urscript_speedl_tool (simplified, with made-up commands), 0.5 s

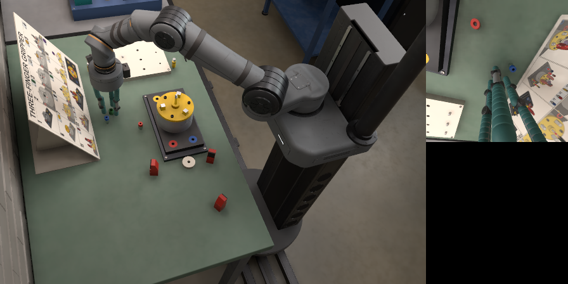R -208 1110 863, 0 100 0, -10 0 -100, 32. Base. Camera 1138, 10 82 56, 99 -12 0

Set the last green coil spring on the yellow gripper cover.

speedl(in_tool([0.000, 0.000, 0.008, 0.00, 0.01, 0.00]), a=5)
rq_move(238)
set_base([0.000, 0.000, 0.000])
